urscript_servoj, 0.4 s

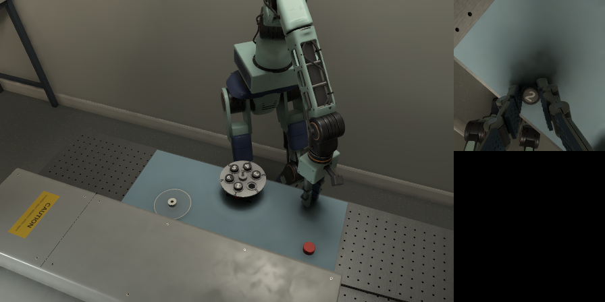R joints 23 44 20 95 -20 44 -17, 553 -79 27, 0 0 -100, 38 -92 0, 24. Torso joints 383. Camera 1124 -484 941, -66 18 -73, 29 96 -2
servoj([0.4083, 0.7617, 0.3543, 1.6662, -0.3439, 0.7730, -0.2888])
rq_move(210)
set_torso([0.383])

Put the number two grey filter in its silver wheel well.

servoj([0.4385, 0.7122, 0.3704, 1.6717, -0.3241, 0.8158, -0.3193])
rq_move(230)
